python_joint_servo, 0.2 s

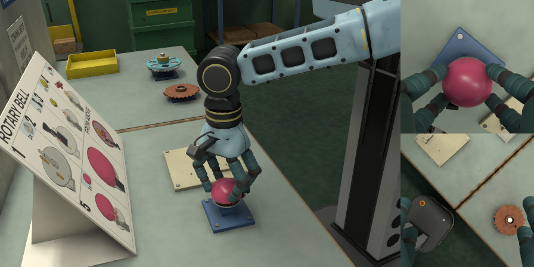R joints -10 95 40 141 -71 79 -72, 359 -218 336, 34 27 -90, 62 -79 0, 112, tips 19 -66 131, 19 66 131, -19 66 131, -19 -66 131. L joints 84 36 -102 75 -91 73 -22, 549 212 68, 0 0 -100, 48 -88 0, 36, tips 19 26 130, 19 -27 131, -19 -28 131, -19 28 131. Torso joints 723. Base. Camera 782 702 480, -31 -82 -48, -92 39 -6
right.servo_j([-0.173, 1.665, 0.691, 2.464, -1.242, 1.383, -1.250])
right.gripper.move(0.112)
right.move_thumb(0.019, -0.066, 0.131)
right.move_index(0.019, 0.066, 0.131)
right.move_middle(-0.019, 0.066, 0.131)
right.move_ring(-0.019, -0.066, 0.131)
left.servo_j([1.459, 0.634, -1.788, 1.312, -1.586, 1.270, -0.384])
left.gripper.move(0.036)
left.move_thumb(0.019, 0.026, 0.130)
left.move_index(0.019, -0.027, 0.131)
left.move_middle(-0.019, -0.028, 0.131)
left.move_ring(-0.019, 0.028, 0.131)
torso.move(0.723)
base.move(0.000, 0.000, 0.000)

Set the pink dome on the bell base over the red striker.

left.servo_j([1.457, 0.632, -1.788, 1.309, -1.586, 1.270, -0.463])
left.gripper.move(0.022)
left.move_thumb(0.019, 0.018, 0.128)
left.move_index(0.020, -0.012, 0.127)
left.move_middle(-0.018, -0.012, 0.127)
left.move_ring(-0.018, 0.011, 0.127)
